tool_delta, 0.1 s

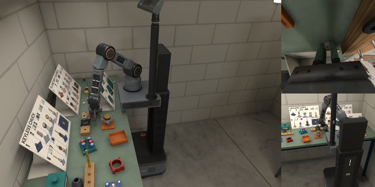R -336 897 1123, -13 91 39, -95 0 -33, 16. Base. Camera 915, 1 54 84, 100 -1 0

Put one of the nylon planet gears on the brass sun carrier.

R498500495500500500485 B500500500
